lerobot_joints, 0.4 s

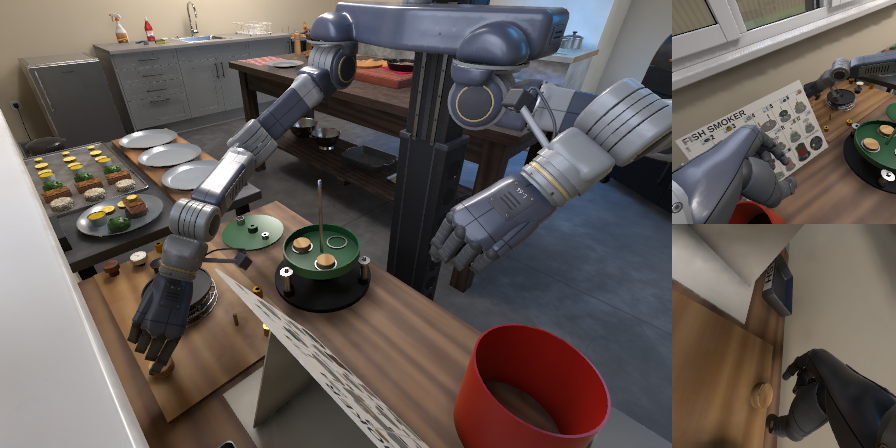R joints -5 63 -62 36 41 -38 -28, 714 38 60, 43 -25 -87, 50 86 0, 35, tips 15 12 124, 15 81 126, 6 44 74, -10 40 66, -22 39 60. L joints 105 88 -76 107 117 -69 -4, 370 350 280, -8 -37 -93, -98 21 0, 9, tips 15 -30 124, 15 -64 126, 6 -44 74, -10 -40 66, -21 -39 60. Torso joints 594. Base. Camera 741 526 582, -56 -61 -56, -74 67 0
{"right_j1.pos": -4.7, "right_j2.pos": 63.4, "right_j3.pos": -62.1, "right_j4.pos": 36.1, "right_j5.pos": 41.0, "right_j6.pos": -38.2, "right_j7.pos": -27.6, "right_grip.pos": 37, "right_thumb_x.pos": 15.1, "right_thumb_y.pos": 12.3, "right_thumb_z.pos": 124.3, "right_index_x.pos": 15.2, "right_index_y.pos": 81.4, "right_index_z.pos": 125.6, "right_middle_x.pos": 6.5, "right_middle_y.pos": 43.9, "right_middle_z.pos": 73.8, "right_ring_x.pos": -9.8, "right_ring_y.pos": 39.9, "right_ring_z.pos": 66.0, "right_little_x.pos": -21.5, "right_little_y.pos": 38.7, "right_little_z.pos": 59.7, "left_j1.pos": 104.6, "left_j2.pos": 87.7, "left_j3.pos": -76.3, "left_j4.pos": 107.2, "left_j5.pos": 116.9, "left_j6.pos": -69.4, "left_j7.pos": -3.7, "left_grip.pos": 9, "left_thumb_x.pos": 15.2, "left_thumb_y.pos": -29.8, "left_thumb_z.pos": 124.0, "left_index_x.pos": 15.5, "left_index_y.pos": -63.8, "left_index_z.pos": 125.8, "left_middle_x.pos": 6.5, "left_middle_y.pos": -44.0, "left_middle_z.pos": 73.8, "left_ring_x.pos": -10.1, "left_ring_y.pos": -40.5, "left_ring_z.pos": 66.1, "left_little_x.pos": -21.4, "left_little_y.pos": -39.1, "left_little_z.pos": 59.9, "t1.pos": 593.6, "forward.pos": 0.0, "left.pos": 0.0, "turn_left.pos": 0.0}

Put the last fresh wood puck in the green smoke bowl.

{"right_j1.pos": -4.9, "right_j2.pos": 62.9, "right_j3.pos": -62.1, "right_j4.pos": 35.4, "right_j5.pos": 40.8, "right_j6.pos": -37.3, "right_j7.pos": -27.6, "right_grip.pos": 37, "right_thumb_x.pos": 15.2, "right_thumb_y.pos": 12.2, "right_thumb_z.pos": 124.3, "right_index_x.pos": 15.2, "right_index_y.pos": 81.6, "right_index_z.pos": 125.7, "right_middle_x.pos": 6.5, "right_middle_y.pos": 43.9, "right_middle_z.pos": 73.9, "right_ring_x.pos": -9.9, "right_ring_y.pos": 40.0, "right_ring_z.pos": 66.1, "right_little_x.pos": -21.1, "right_little_y.pos": 39.2, "right_little_z.pos": 59.3, "left_j1.pos": 104.5, "left_j2.pos": 87.7, "left_j3.pos": -76.3, "left_j4.pos": 107.1, "left_j5.pos": 116.9, "left_j6.pos": -69.5, "left_j7.pos": -3.7, "left_grip.pos": 9, "left_thumb_x.pos": 15.3, "left_thumb_y.pos": -29.5, "left_thumb_z.pos": 124.1, "left_index_x.pos": 15.5, "left_index_y.pos": -63.7, "left_index_z.pos": 125.5, "left_middle_x.pos": 6.2, "left_middle_y.pos": -43.3, "left_middle_z.pos": 73.4, "left_ring_x.pos": -10.1, "left_ring_y.pos": -40.1, "left_ring_z.pos": 65.8, "left_little_x.pos": -21.1, "left_little_y.pos": -38.7, "left_little_z.pos": 59.1, "t1.pos": 593.5, "forward.pos": -0.2, "left.pos": 0.0, "turn_left.pos": 0.0}
